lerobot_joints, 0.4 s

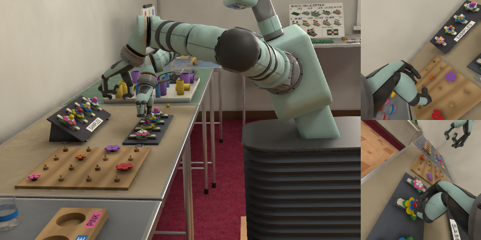R joints 108 43 -79 99 105 -53 20, 532 71 42, -3 4 -100, 27 96 3, 0, tips 15 34 89, 16 42 90, 6 37 54. L joints 117 103 -80 121 107 -79 71, 549 316 171, 0 0 -100, -100 1 0, 16, tips 14 -20 91, 14 -59 91, 6 -36 63. Torso joints 81. Base. Camera 206 1478 453, 15 -95 -28, -99 -14 -4
{"right_j1.pos": 108.4, "right_j2.pos": 43.4, "right_j3.pos": -79.3, "right_j4.pos": 99.1, "right_j5.pos": 104.7, "right_j6.pos": -52.8, "right_j7.pos": 20.4, "right_grip.pos": 0, "right_thumb_x.pos": 14.7, "right_thumb_y.pos": 34.2, "right_thumb_z.pos": 89.5, "right_index_x.pos": 16.3, "right_index_y.pos": 42.0, "right_index_z.pos": 90.3, "right_middle_x.pos": 5.6, "right_middle_y.pos": 37.0, "right_middle_z.pos": 54.2, "left_j1.pos": 117.3, "left_j2.pos": 102.9, "left_j3.pos": -79.5, "left_j4.pos": 120.6, "left_j5.pos": 107.1, "left_j6.pos": -79.4, "left_j7.pos": 71.1, "left_grip.pos": 19, "left_thumb_x.pos": 13.9, "left_thumb_y.pos": -19.7, "left_thumb_z.pos": 90.6, "left_index_x.pos": 14.1, "left_index_y.pos": -59.1, "left_index_z.pos": 91.5, "left_middle_x.pos": 5.5, "left_middle_y.pos": -36.5, "left_middle_z.pos": 62.7, "t1.pos": 81.2, "forward.pos": 0.0, "left.pos": 0.0, "turn_left.pos": 0.0}

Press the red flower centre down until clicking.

{"right_j1.pos": 109.6, "right_j2.pos": 44.3, "right_j3.pos": -78.7, "right_j4.pos": 100.0, "right_j5.pos": 106.2, "right_j6.pos": -54.0, "right_j7.pos": 20.9, "right_grip.pos": 0, "right_thumb_x.pos": 17.7, "right_thumb_y.pos": 53.3, "right_thumb_z.pos": 76.3, "right_index_x.pos": 20.9, "right_index_y.pos": 24.3, "right_index_z.pos": 76.4, "right_middle_x.pos": 5.6, "right_middle_y.pos": 38.0, "right_middle_z.pos": 52.7, "left_j1.pos": 117.5, "left_j2.pos": 103.2, "left_j3.pos": -79.4, "left_j4.pos": 120.9, "left_j5.pos": 107.2, "left_j6.pos": -79.6, "left_j7.pos": 71.2, "left_grip.pos": 19, "left_thumb_x.pos": 14.0, "left_thumb_y.pos": -19.6, "left_thumb_z.pos": 90.6, "left_index_x.pos": 13.6, "left_index_y.pos": -59.0, "left_index_z.pos": 91.5, "left_middle_x.pos": 5.5, "left_middle_y.pos": -36.5, "left_middle_z.pos": 62.4, "t1.pos": 81.3, "forward.pos": 0.0, "left.pos": 0.1, "turn_left.pos": 0.0}
